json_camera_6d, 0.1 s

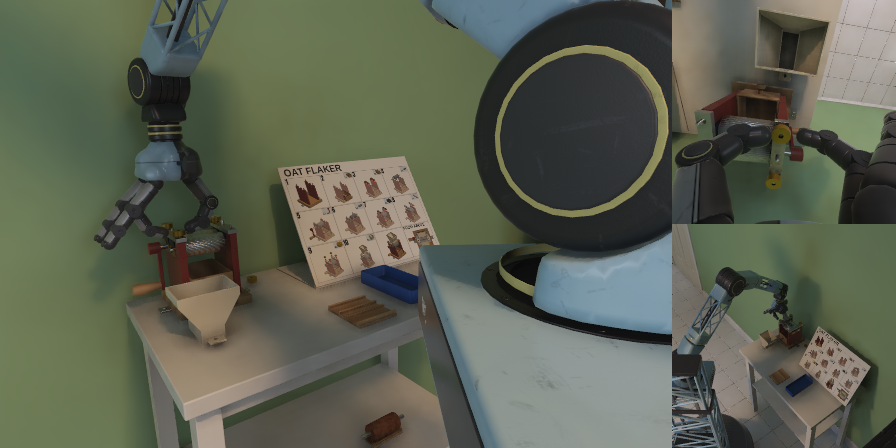R -306 19 836, 3 98 22, -77 17 -61, 30, tips 0 -28 158, 30 125 157, 0 26 160, -30 124 157. Base. Camera 1155, -4 -98 -22
{"arm": {"position": [-0.306, 0.019, 0.836], "rotation": [0.635, 0.148, -0.758, -0.772, 0.166, -0.614], "gripper": 0.030, "thumb": [0.000, -0.028, 0.158], "index": [0.030, 0.125, 0.157], "middle": [0.000, 0.026, 0.160], "ring": [-0.030, 0.124, 0.157]}, "base": [0.000, 0.000, 0.000]}

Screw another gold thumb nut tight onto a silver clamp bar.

{"arm": {"position": [-0.304, 0.020, 0.838], "rotation": [0.877, 0.074, -0.474, -0.478, 0.207, -0.853], "gripper": 0.030, "thumb": [0.000, -0.028, 0.158], "index": [0.030, 0.125, 0.157], "middle": [0.000, 0.025, 0.160], "ring": [-0.030, 0.124, 0.157]}, "base": [0.000, 0.000, -0.001]}
